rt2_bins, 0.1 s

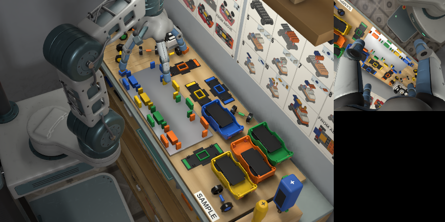R 388 8 294, 0 0 -100, 0 100 0, 160, tips 0 -93 158, 93 0 158, 0 93 158, -93 0 158. Base. Camera 51 -813 1135, 26 57 -78, 91 -42 0

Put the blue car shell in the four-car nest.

0 130 126 128 128 128 124 10 128 133 128 123 128 128 128 123 128 133 128 128 128 128 128
